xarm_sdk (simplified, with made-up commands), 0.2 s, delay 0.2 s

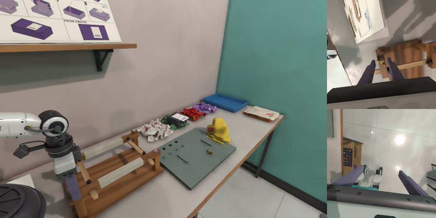R 416 -145 416, 0 0 -100, 0 -100 0, 128. L 141 535 150, 0 0 -100, 11 99 0, 44. Base. Head 49 24. Camera 131 69 611, 60 69 -41, 75 -66 0
right.set_servo_cartesian([415.9, -145.1, 415.9, 180.0, 0.0, 0.0])
right.set_gripper_position(850)
left.set_servo_cartesian([141.1, 535.5, 150.2, 179.9, -0.3, 173.9])
left.set_gripper_position(293)
base.move(0.0, 0.0, 0.0)
head.move(48.7, 24.1)

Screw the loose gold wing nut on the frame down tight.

right.set_servo_cartesian([416.0, -145.3, 415.6, 180.0, 0.0, 0.0])
left.set_servo_cartesian([141.2, 535.3, 150.1, 179.9, -0.3, 173.6])
left.set_gripper_position(43)
base.move(-0.1, 0.0, 0.0)
